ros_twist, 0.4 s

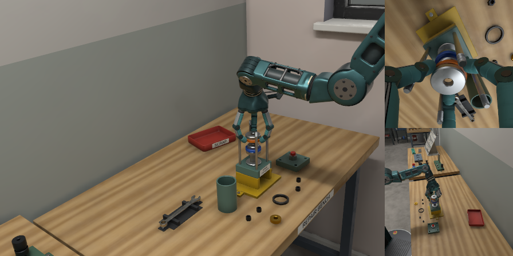R 485 217 171, 0 0 -100, -87 49 0, 44, tips 0 -29 152, 26 15 152, -28 16 152. Base. Camera -562 748 729, 87 -28 -41, -33 -94 -7

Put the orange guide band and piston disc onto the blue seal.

twist: {linear: {x: 0.000, y: -0.004, z: -0.019}, angular: {x: 0.00, y: 0.00, z: 0.00}}
gripper: {position: 0.029}
thumb: {thumb_x: 0.000, thumb_y: 0.000, thumb_z: 0.000}
index: {index_x: 0.000, index_y: 0.000, index_z: 0.000}
middle: {middle_x: 0.000, middle_y: 0.000, middle_z: 0.000}
cmd_vel: {linear: {x: 0.000, y: 0.000}, angular: {z: 0.000}}
